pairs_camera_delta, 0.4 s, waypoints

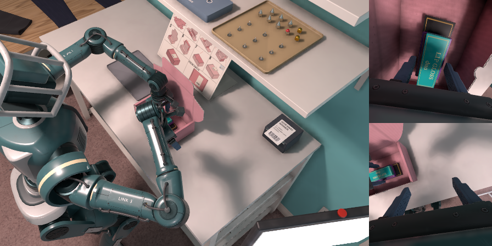R -51 51 1134, 28 40 87, 53 69 -49, 88. L -105 -42 1398, -1 58 82, -79 50 -36, 60. Base. Camera 1965, 0 -58 -81

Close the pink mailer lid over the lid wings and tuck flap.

R: position x=+0 y=+0 z=+0 rotation rx=-1.5 ry=-2.1 rz=-4.7 | L: position x=+0 y=-3 z=-5 rotation rx=+0.0 ry=+0.1 rz=+0.0
